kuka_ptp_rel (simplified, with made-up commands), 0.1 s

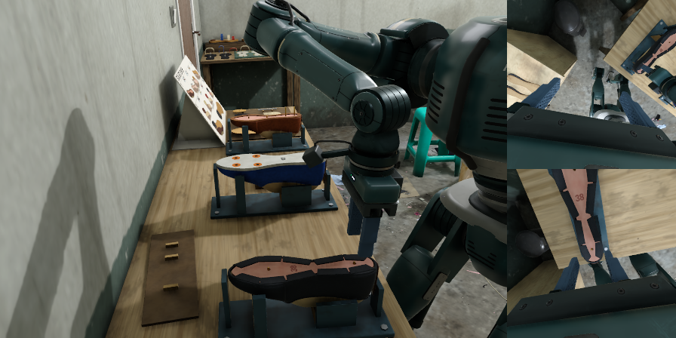R joints 109 12 -106 112 -81 75 -61, 346 9 166, 6 -2 -100, -38 -92 0, 48. L joints -11 129 44 113 -44 97 -135, 324 262 404, 0 0 -100, 0 -100 0, 110. Torso joints 370. Base. Camera 712 411 541, -38 -82 -43, -90 44 -5

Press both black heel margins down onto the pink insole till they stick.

R: PTP_REL {A1 2.35, A2 -1.07, A3 1.88, A4 1.41, A5 1.04, A6 1.37, A7 2.77}
R: GRIP(87.8)
